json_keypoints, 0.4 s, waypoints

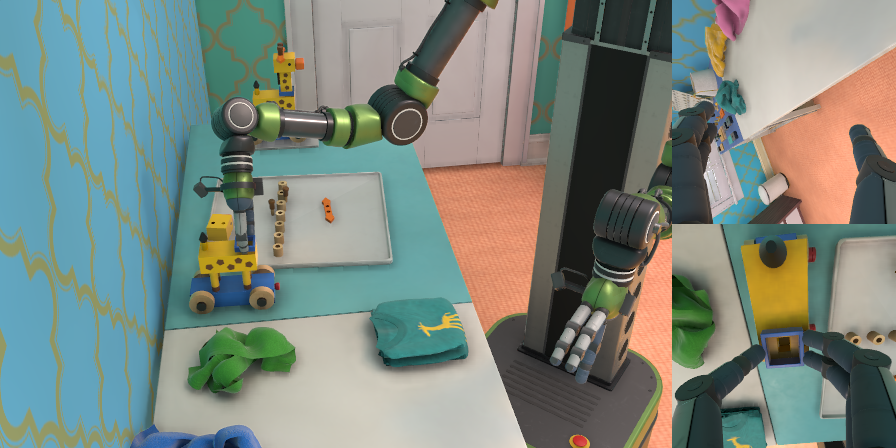R 606 -455 148, 0 -1 -100, -75 -66 0, 35, tips 0 -27 145, 12 26 146, -12 26 146. L 600 221 178, 75 0 -66, -66 0 -75, 126, tips 0 75 145, 12 -74 147, -12 -74 147. Base. Camera 1478 479 1029, -65 -52 -56, -61 79 -4
{"right": {"points": [605.6, -453.6, 268.4, 626.8, -436.5, 148.3, 585.1, -473.0, 148.5], "thumb": [0.0, -26.9, 144.8], "index": [11.5, 25.6, 146.4], "middle": [-11.5, 25.5, 146.4]}, "left": {"points": [510.1, 221.0, 257.5, 551.3, 221.1, 123.3, 648.3, 220.9, 232.5], "thumb": [0.0, 75.2, 145.4], "index": [11.5, -74.1, 146.5], "middle": [-11.5, -74.1, 146.5]}, "base": [0.0, 0.0, 0.000]}

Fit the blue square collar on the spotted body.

{"right": {"points": [605.1, -453.9, 265.9, 621.2, -441.4, 145.8, 589.8, -468.9, 146.0], "thumb": [0.0, -26.5, 144.7], "index": [11.5, 25.1, 146.4], "middle": [-11.5, 24.9, 146.3]}, "left": {"points": [509.9, 220.9, 257.7, 551.2, 221.0, 123.4, 648.1, 220.8, 232.7]}, "base": [-0.2, -0.1, 0.000]}
